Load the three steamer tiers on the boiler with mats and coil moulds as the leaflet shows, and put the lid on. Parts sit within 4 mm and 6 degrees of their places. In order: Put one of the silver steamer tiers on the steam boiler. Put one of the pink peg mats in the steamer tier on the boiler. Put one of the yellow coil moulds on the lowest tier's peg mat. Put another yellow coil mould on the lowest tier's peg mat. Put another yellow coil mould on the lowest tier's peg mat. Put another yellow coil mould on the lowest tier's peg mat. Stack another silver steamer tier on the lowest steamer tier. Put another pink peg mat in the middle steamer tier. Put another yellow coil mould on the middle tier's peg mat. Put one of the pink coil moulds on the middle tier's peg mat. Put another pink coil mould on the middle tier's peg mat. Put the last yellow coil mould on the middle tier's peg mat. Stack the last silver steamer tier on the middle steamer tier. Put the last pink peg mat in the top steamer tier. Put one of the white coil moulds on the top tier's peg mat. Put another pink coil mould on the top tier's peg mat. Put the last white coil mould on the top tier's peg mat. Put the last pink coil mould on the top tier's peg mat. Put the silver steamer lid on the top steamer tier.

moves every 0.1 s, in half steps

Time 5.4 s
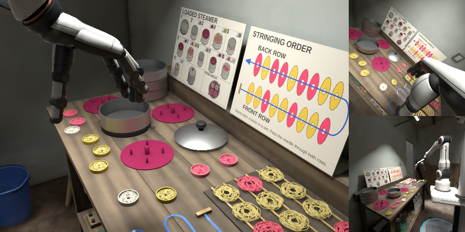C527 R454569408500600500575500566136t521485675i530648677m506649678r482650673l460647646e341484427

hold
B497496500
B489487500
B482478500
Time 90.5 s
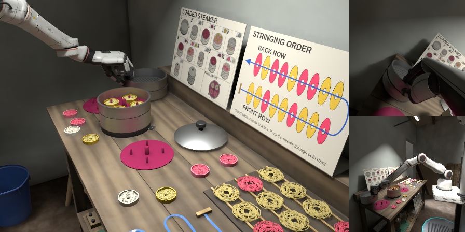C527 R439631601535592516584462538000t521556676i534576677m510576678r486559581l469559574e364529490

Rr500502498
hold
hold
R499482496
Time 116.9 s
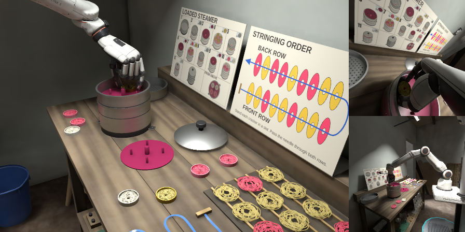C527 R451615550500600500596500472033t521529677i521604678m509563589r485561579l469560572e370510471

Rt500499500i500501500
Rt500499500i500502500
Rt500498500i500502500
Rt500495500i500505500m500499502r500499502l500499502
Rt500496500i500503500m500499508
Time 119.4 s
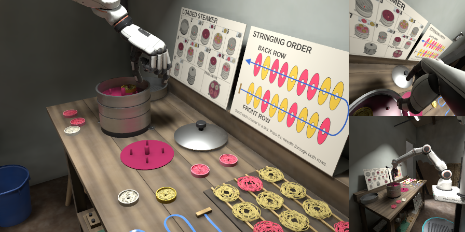C527 R476602525499600500598501480043t521522677i521611678m509562605r486557594l470555585e376502456

R572522427
R572524429500496498500
R572528429500494498500
R570530429500494498500
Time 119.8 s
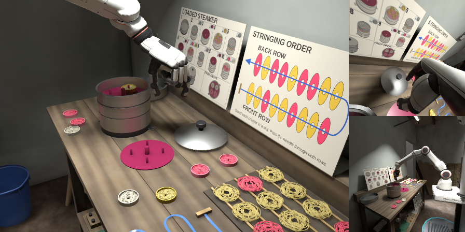C527 R493608510499600500599501485043t521522677i521611678m509562605r486557594l470555585e383504452

R570530429500494498500
R569532431500494498500
R571534431501494496500
R569538431501494496500
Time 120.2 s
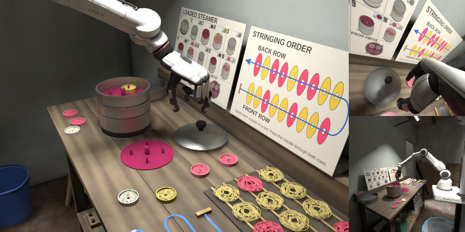C527 R508616495499600500599501490043t521522677i521611678m509562605r486557594l470555585e392508447

R569540432500496498500
R567542434500496498500
R566546436500494498500
R564548438501494496500
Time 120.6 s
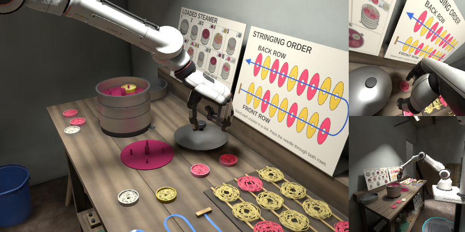C527 R523625481499600500600501494043t521522677i521611678m509562605r486557594l470555585e402516443

R559554441501494496500
R552558447
R536552464500498498500
R518540483500498498500
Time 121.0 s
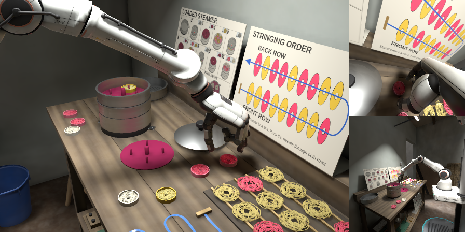C527 R533637472498600500600502497043t521522677i521611678m509562605r486557594l470555585e411526439

R505520495501498496500
hold
hold
hold
